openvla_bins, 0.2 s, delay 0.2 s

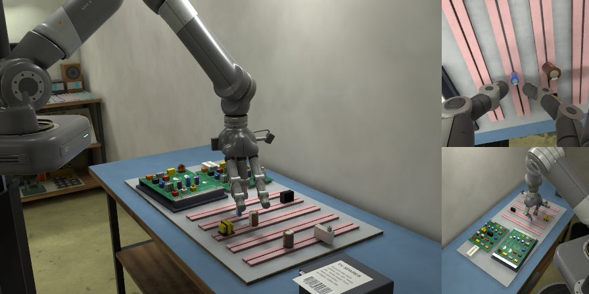R 45 119 1145, 4 97 23, 26 21 -94, 20, tips 0 -23 175, 30 122 159, 0 21 178, -30 125 157. Base. Camera 1301, -3 -96 -27

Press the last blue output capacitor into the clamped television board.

128 128 128 128 128 128 35 128 128 128 128 128 128 128 128 128 128 128 128 128 128 128
